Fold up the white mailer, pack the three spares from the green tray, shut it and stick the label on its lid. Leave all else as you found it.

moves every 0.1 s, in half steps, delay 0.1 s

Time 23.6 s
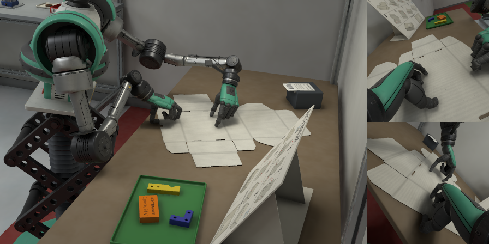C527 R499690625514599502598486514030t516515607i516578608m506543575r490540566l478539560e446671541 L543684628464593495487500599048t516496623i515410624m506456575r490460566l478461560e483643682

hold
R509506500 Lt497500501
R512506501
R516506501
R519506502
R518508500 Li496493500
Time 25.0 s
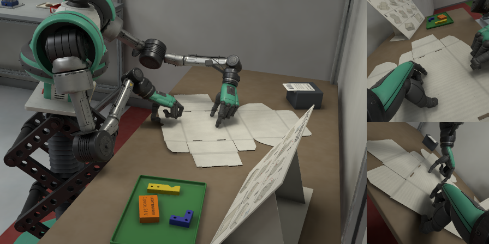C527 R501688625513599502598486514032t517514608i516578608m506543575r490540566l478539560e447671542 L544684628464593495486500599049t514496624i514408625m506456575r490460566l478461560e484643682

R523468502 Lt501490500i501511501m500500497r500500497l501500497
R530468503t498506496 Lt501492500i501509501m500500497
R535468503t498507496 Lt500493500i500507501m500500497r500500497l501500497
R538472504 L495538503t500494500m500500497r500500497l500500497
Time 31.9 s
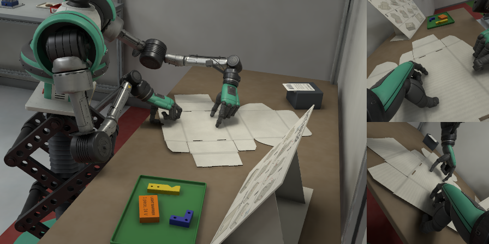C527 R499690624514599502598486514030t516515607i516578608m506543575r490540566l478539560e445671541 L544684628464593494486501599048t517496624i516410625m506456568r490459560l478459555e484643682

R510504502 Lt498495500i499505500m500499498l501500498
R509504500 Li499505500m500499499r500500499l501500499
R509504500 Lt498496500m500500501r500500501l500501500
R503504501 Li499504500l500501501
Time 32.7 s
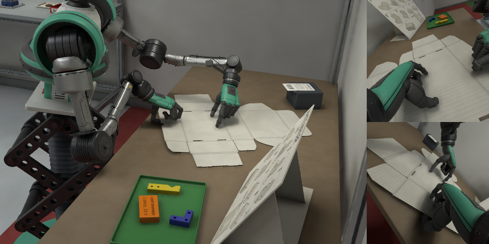C527 R500690625514599502598486514031t516515607i516578608m506543575r490540566l478539560e446671541 L544684628464593494486501599048t517496624i516410625m506456568r490458560l478460555e484643682

hold
R506506499501502502500t500501499 Lt498497500r500501501
R511508499 Li499503500m500500501
R511506499 Ll501500501
R512506501
R512504501 Lt499498501r500500501
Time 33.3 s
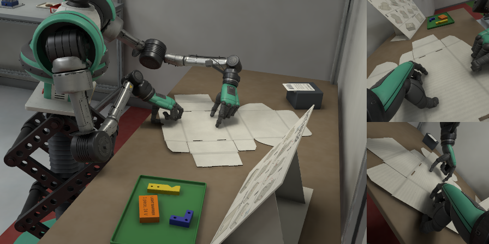C527 R500690625513599502598487513031t516515607i516578608m506543575r490540566l478539560e446671542 L544684628464593494486501599048t516496623i516410625m506456569r490459561l478460555e483643682

R512500501 Li499502501m500500501
R512496501t500502499 Ll500500501
R513490500 Lt499499500m500500502r500500501
R513484500t499503499 Lt499498500
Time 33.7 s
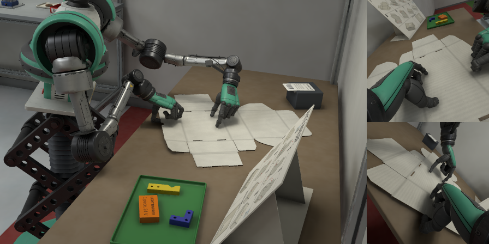C527 R501689625513599502598487513031t516514607i516578608m506543575r490540566l478539560e446671542 L544684628464593494486501599048t516496624i516410625m506456570r490459562l479460556e484643682

R516478501 Li500503500
R521474501 Lt499497500m500500499
R525470501 Lr500500499
R528468502t499504499
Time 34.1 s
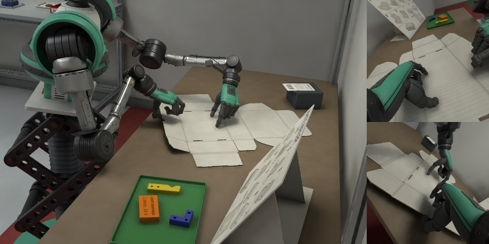C527 R502684625513599502598487513032t516514608i516578608m506543575r490540566l478539560e448671544 L544684628464593494486501599048t516496624i516410625m506456571r490459563l479460557e484643682

R532470502t499504498 Lt499498501i499503501
R535474503t499505498 Li499502501
R535478503 Lm500500501r500500501
R532486502t499505498
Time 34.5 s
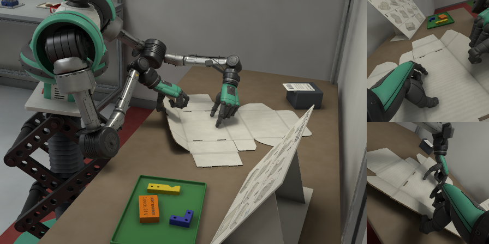C527 R506678625513599502598487513031t516514608i516578608m506543575r490540566l478539560e451671547 L544684628465593494486500599048t516495624i515410625m506456570r490459562l479460557e484643682

R527494500 Lt499498500i500503500
R520502499 Lt499497500m500500499
Lr500500499
Ll500500499
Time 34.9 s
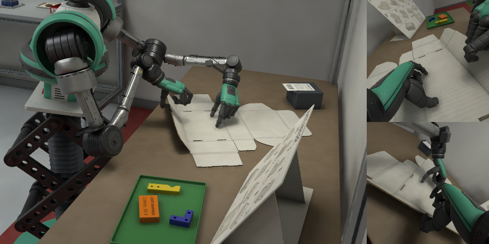C527 R509675626513599502598487513029t516517607i516578608m506543575r490540566l478539560e453670549 L544684628464593495486500599048t516496624i516410625m506456571r490459563l479460557e484643682

Lt499498500
Li499502501
R506506499t499502499 Lt499499500m500500501r500500501l500500501
R496504497500500504500t499501499
R482504495499500507500
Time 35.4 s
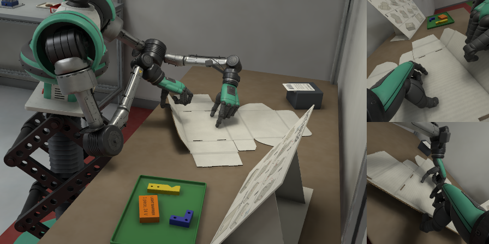C527 R508675626513599502598487513028t516517606i516578608m506543575r490540566l478539560e453670549 L544684628464593494486501599048t516496624i516410625m506456570r490459563l478460557e484643682

R469504495498500510500e495502503 Lt499498500
R464522495498500510500t500499500e488504495 Li499503500
R464550495t501498501e474506479
R471568494e466506472
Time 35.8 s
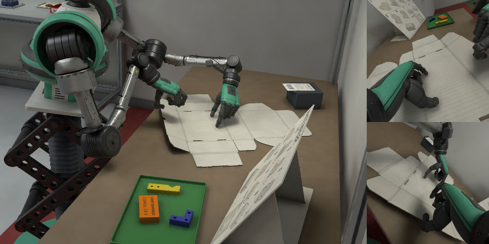C527 R502677625507600501599493513028t515518606i516578608m506543575r490540566l478539560e452671549 L544684628464593494486501599048t517496624i516410625m506456571r490459563l478460557e483643682

R479564497t500498501e471502472 Lm500500499r500500499l501500499
R493548499t500499500 Li499502501
R508526503 Lm500501500l501500500
R516512501 Lt498498501m500500501r500500501
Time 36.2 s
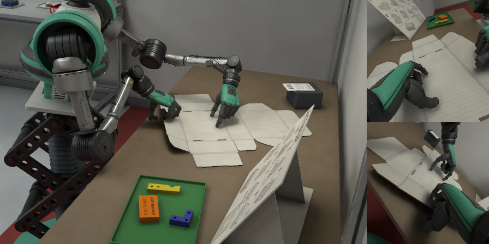C527 R498688624507600501599493513030t516516607i516578607m506543575r490540566l478539560e446671543 L544684628464593494486501599048t517496624i516410625m506456570r490459562l479460556e483643682

R512506501
hold
Lt498497500i499503500
Lm500500499r499500499
Ll500500499
R504504500
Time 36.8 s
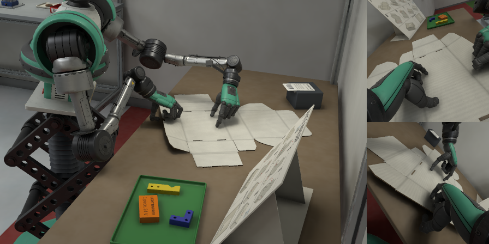C527 R499688624507600501599493513030t516516607i516578607m506543575r490540566l478539560e446671544 L544684628464593494486501599048t517496624i516410625m506456571r490459563l479460557e484643682

R510506502501500497500 Lt498498500
R519508502501500493500
R526504503 Li499502500
R533492504500500500500 Lr500500501l500500501
R540474505500500504500 Lm500500501
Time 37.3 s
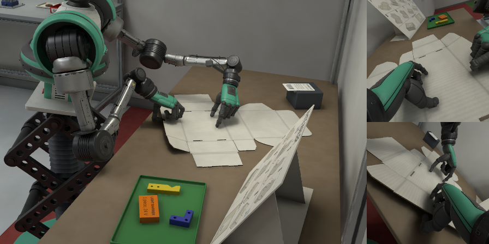C527 R502689625510599501599490513030t516516607i516578607m506543575r490540566l478539560e447671543 L544684628464593494486501599048t517496624i516410625m506456570r490460562l479460556e483643682

R546458507 Lt498499501
R554450507500500500500 Li499501501
R564454509501500493500 Lm500500501r500500501
R571466510502500481500e543486510 Ll501501501
